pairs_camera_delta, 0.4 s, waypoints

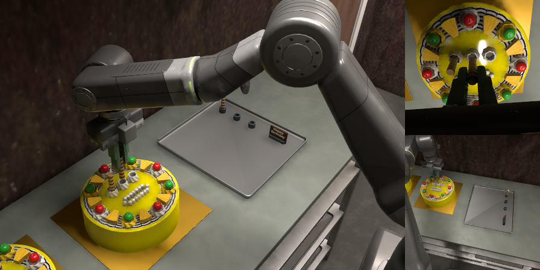R -178 53 942, -3 77 64, 64 -47 61, 11. Base. Camera 813, 3 -77 -64

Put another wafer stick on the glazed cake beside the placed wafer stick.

position x=+0 y=+6 z=+5 rotation rx=+0.1 ry=+0.0 rz=+0.1 grip=-1
